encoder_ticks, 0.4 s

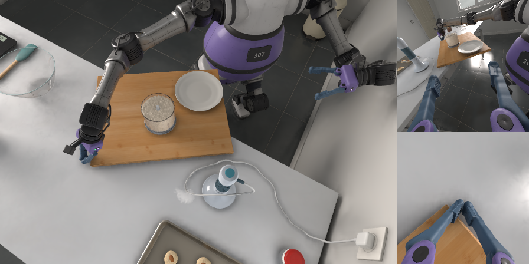R joints 65 73 -52 55 -125 74 42, 493 -801 872, 24 -46 -86, -89 -47 1, 0. L joints 57 22 -28 91 -67 87 -45, 474 46 1032, -27 -92 -29, -96 28 1, 100. Torso joints 110. Camera 861 -524 1694, -41 16 -90, 26 96 5
2793,2882,1455,2678,629,2896,2531,0,2692,2293,1732,3089,1289,3036,1539,100,110

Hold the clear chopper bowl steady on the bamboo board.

2813,2841,1453,2664,615,2901,2519,0,2692,2292,1732,3087,1289,3036,1538,100,110
